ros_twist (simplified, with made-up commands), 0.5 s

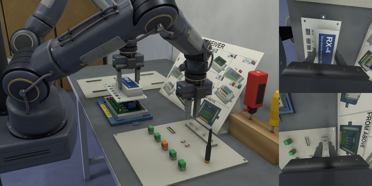R 547 -195 47, 0 0 -100, 100 0 0, 20. L 400 34 98, 0 0 -100, 100 -1 0, 59. Base. Camera 82 -869 443, 35 86 -37, 93 -37 0

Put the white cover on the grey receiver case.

right_twist: {linear: {x: 0.000, y: 0.000, z: 0.000}, angular: {x: 0.00, y: 0.00, z: 0.00}}
right_gripper: {position: 0.020}
left_twist: {linear: {x: 0.001, y: -0.005, z: -0.064}, angular: {x: 0.00, y: 0.00, z: 0.00}}
left_gripper: {position: 0.049}
cmd_vel: {linear: {x: 0.000, y: 0.000}, angular: {z: 0.000}}
